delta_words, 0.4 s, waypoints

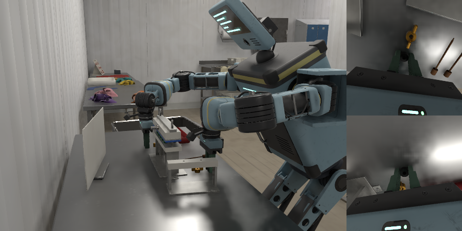R -126 435 1349, 0 100 1, -23 -1 97, 21. L 133 436 1068, -1 100 0, -24 0 97, 21. Base. Camera 449, 0 22 98, 100 1 0

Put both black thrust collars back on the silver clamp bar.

R up 37 close 21 L up 33 close 21 B500500500
